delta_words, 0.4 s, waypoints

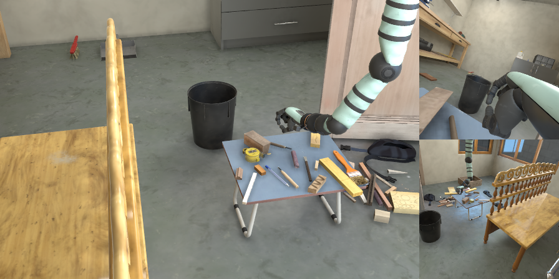R 262 1002 1634, -47 80 38, -26 -53 81, 0, tips 16 36 107, 21 54 109, 5 45 64, -12 42 58, -28 39 53. Base. Camera 1330, -1 55 84, 100 2 0

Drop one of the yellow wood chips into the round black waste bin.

R left 1 up 1t501503499i500497498m500500500r500499501l500499501 B505487497
